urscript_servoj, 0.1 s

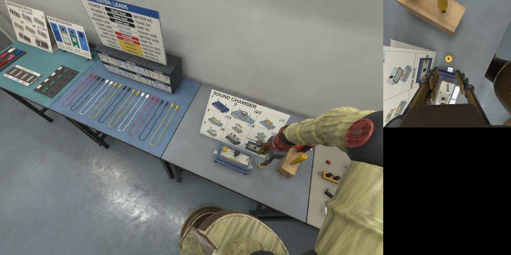R joints -13 11 42 102 1 25 70, 480 107 130, 0 1 -100, -85 -53 0, 46. Torso joints 314. Base. Camera 29 233 987, 38 29 -88, 61 -79 0
servoj([-0.2284, 0.1875, 0.7354, 1.7835, 0.0152, 0.4292, 1.2290])
rq_move(167)
set_torso([0.314])
set_base([0.000, 0.000, 0.0000])

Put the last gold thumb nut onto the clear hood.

servoj([-0.2015, 0.2301, 0.7575, 1.7600, -0.0050, 0.3861, 1.1473])
